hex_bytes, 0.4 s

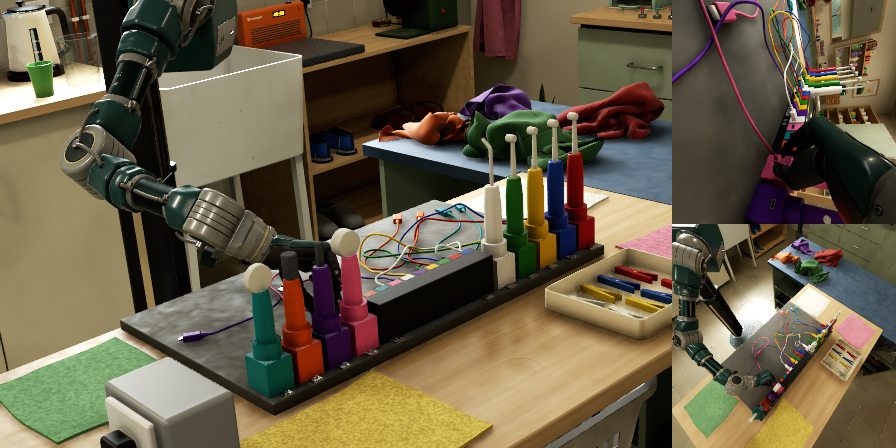R -60 650 1418, 44 79 -43, 75 -6 66, 1, tips 16 35 124, 17 56 125, 6 45 63, -10 43 56, -22 42 51. Base. Camera 710, -3 34 94, 100 8 0

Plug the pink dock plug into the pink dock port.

7FD802802800800800FFF7F180C801800800800800800800800800800800800800800800800
